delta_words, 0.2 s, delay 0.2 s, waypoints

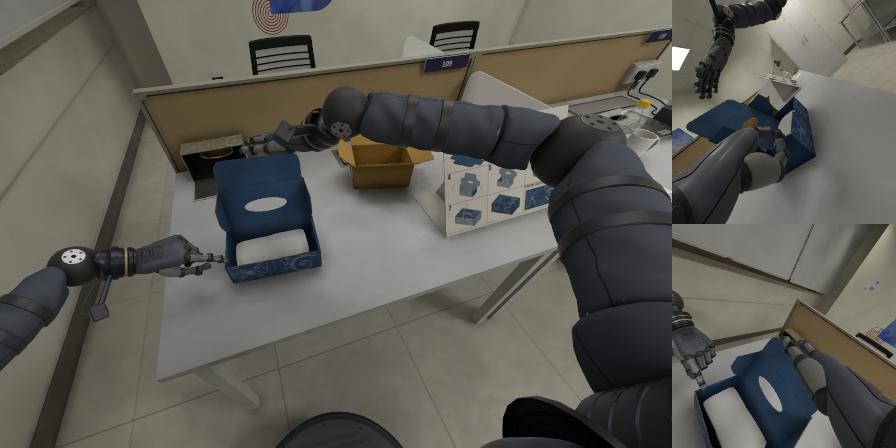R -123 353 448, -28 96 -4, -71 -18 68, 29, tips 59 103 74, 26 142 97, 4 150 105, -18 139 104, -40 117 90. L -321 551 352, 32 90 29, -84 41 -34, 0, tips 33 -78 94, 29 -110 121, 5 -40 64, -10 -38 59, -22 -37 54. Base. Head -12 48. Camera 608, 0 74 67, 100 0 0

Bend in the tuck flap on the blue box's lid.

R left 2 down 6 away 8 cw 1 open 1t497502500i500500500m501503497r499506494l501505495 L left 1 down 4 near 1 ccw 1 tipleft 1t500500501i500506502m500500501r500501500l501500501 B500500500 E499500
